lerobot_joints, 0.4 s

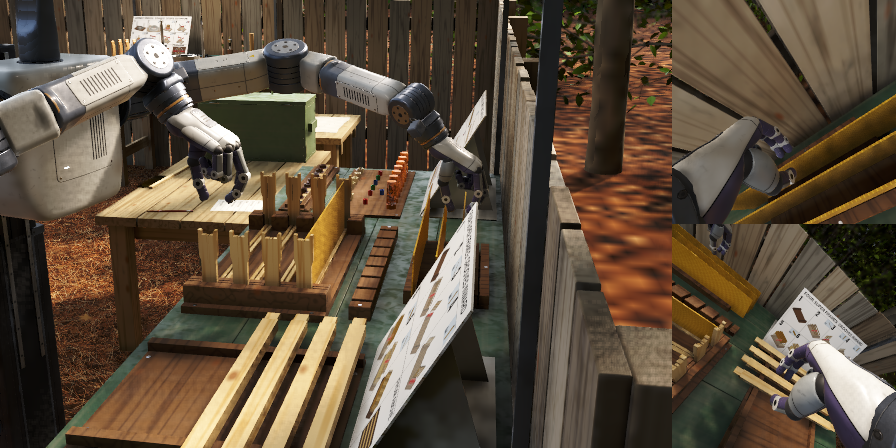R joints 99 44 -78 127 -109 88 -110, 472 -104 255, 0 -1 -100, 98 20 0, 29, tips 15 24 125, 24 69 126, 6 68 125, -10 40 66, -21 39 59. L joints 101 38 -115 60 84 -48 41, 756 350 140, 0 0 -100, -98 -21 0, 22, tips 15 -28 124, 23 -65 126, 6 -65 125, -10 -41 66, -21 -39 60. Torso joints 677. Base. Camera 1124 -1193 603, -36 88 -30, 92 38 0
{"right_j1.pos": 99.2, "right_j2.pos": 44.4, "right_j3.pos": -78.3, "right_j4.pos": 126.7, "right_j5.pos": -108.7, "right_j6.pos": 88.5, "right_j7.pos": -110.2, "right_grip.pos": 31, "right_thumb_x.pos": 14.6, "right_thumb_y.pos": 24.4, "right_thumb_z.pos": 124.8, "right_index_x.pos": 24.0, "right_index_y.pos": 69.1, "right_index_z.pos": 125.6, "right_middle_x.pos": 6.0, "right_middle_y.pos": 68.4, "right_middle_z.pos": 124.9, "right_ring_x.pos": -9.7, "right_ring_y.pos": 40.3, "right_ring_z.pos": 65.6, "right_little_x.pos": -21.4, "right_little_y.pos": 38.7, "right_little_z.pos": 59.2, "left_j1.pos": 101.5, "left_j2.pos": 38.4, "left_j3.pos": -115.4, "left_j4.pos": 60.0, "left_j5.pos": 83.6, "left_j6.pos": -48.4, "left_j7.pos": 41.2, "left_grip.pos": 23, "left_thumb_x.pos": 14.6, "left_thumb_y.pos": -28.2, "left_thumb_z.pos": 124.1, "left_index_x.pos": 23.5, "left_index_y.pos": -65.3, "left_index_z.pos": 125.5, "left_middle_x.pos": 6.4, "left_middle_y.pos": -65.0, "left_middle_z.pos": 124.9, "left_ring_x.pos": -9.7, "left_ring_y.pos": -40.5, "left_ring_z.pos": 66.3, "left_little_x.pos": -20.9, "left_little_y.pos": -38.7, "left_little_z.pos": 59.5, "t1.pos": 677.3, "forward.pos": 0.0, "left.pos": 0.0, "turn_left.pos": 0.0}

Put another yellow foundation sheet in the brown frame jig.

{"right_j1.pos": 99.2, "right_j2.pos": 44.4, "right_j3.pos": -78.2, "right_j4.pos": 126.6, "right_j5.pos": -108.6, "right_j6.pos": 88.5, "right_j7.pos": -110.3, "right_grip.pos": 30, "right_thumb_x.pos": 14.7, "right_thumb_y.pos": 24.4, "right_thumb_z.pos": 124.9, "right_index_x.pos": 24.0, "right_index_y.pos": 69.1, "right_index_z.pos": 125.6, "right_middle_x.pos": 5.9, "right_middle_y.pos": 69.1, "right_middle_z.pos": 125.0, "right_ring_x.pos": -9.8, "right_ring_y.pos": 40.4, "right_ring_z.pos": 65.6, "right_little_x.pos": -21.2, "right_little_y.pos": 38.7, "right_little_z.pos": 59.2, "left_j1.pos": 101.0, "left_j2.pos": 37.5, "left_j3.pos": -115.8, "left_j4.pos": 58.2, "left_j5.pos": 84.1, "left_j6.pos": -47.6, "left_j7.pos": 40.5, "left_grip.pos": 23, "left_thumb_x.pos": 14.6, "left_thumb_y.pos": -28.3, "left_thumb_z.pos": 124.1, "left_index_x.pos": 23.8, "left_index_y.pos": -65.7, "left_index_z.pos": 125.5, "left_middle_x.pos": 6.4, "left_middle_y.pos": -65.0, "left_middle_z.pos": 124.6, "left_ring_x.pos": -9.7, "left_ring_y.pos": -40.6, "left_ring_z.pos": 66.4, "left_little_x.pos": -21.0, "left_little_y.pos": -38.8, "left_little_z.pos": 59.2, "t1.pos": 676.2, "forward.pos": 0.0, "left.pos": 0.0, "turn_left.pos": 0.0}
